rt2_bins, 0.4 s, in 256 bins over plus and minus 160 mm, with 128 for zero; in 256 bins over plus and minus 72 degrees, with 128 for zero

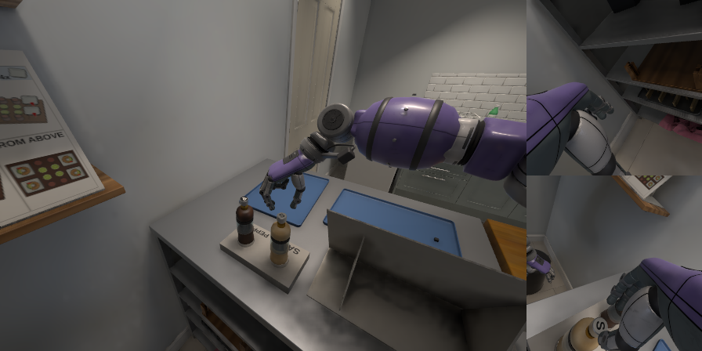R 509 -95 1140, 0 0 -100, 15 99 0, 37, tips 15 21 124, 24 73 125, 7 73 125, -10 40 66. L 303 200 654, 0 -1 -100, -96 -30 0, 96, tips 15 12 123, 21 -106 124, 4 -106 125, -13 -107 122. Base. Head -6 29. Camera 129 -9 1430, 87 -9 -48, -10 -100 0

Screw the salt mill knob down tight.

0 128 128 113 128 128 127 168 128 130 128 128 127 128 128 127 128 128 128 128 128 128 128 128 128 128 0 128 128 128 128 128 128 128 128 128 128 128 128 128 128 128 128 128
